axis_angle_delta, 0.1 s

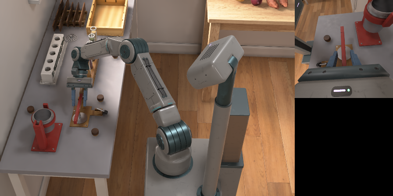R 486 -305 82, 1 71 -71, 100 -2 0, 40. Base. Camera 109 1110 1598, 3 -69 -72, -100 -4 -1

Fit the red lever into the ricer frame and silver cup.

position: 0.0 0.1 0.0; gripper: 0.0
base: 0.0 0.0 0.0
